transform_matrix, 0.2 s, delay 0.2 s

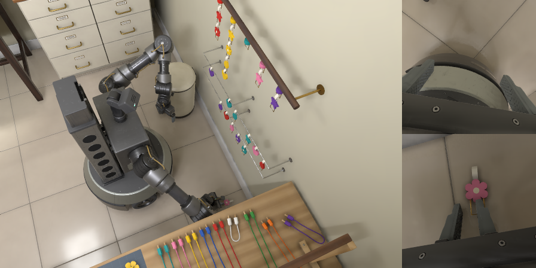R 451 -456 30, 60 -3 -80, -6 -100 0, 24. L 330 120 357, 0 0 -100, 39 -92 0, 110. Base. Camera -8 -888 2085, 24 40 -88, 89 -45 4
right matrix: 0.797 -0.055 0.602 0.451 -0.046 -0.998 -0.031 -0.456 0.603 -0.003 -0.798 0.030; gripper: 0.024
left matrix: 0.921 0.390 -0.002 0.330 0.390 -0.921 0.000 0.120 -0.001 -0.001 -1.000 0.357; gripper: 0.110
base: 0.000 0.000 0.000

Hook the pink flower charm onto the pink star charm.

right matrix: 0.903 -0.073 0.423 0.463 -0.071 -0.997 -0.020 -0.460 0.423 -0.012 -0.906 0.043; gripper: 0.053
left matrix: 0.921 0.390 -0.002 0.331 0.390 -0.921 0.000 0.120 -0.001 -0.001 -1.000 0.357
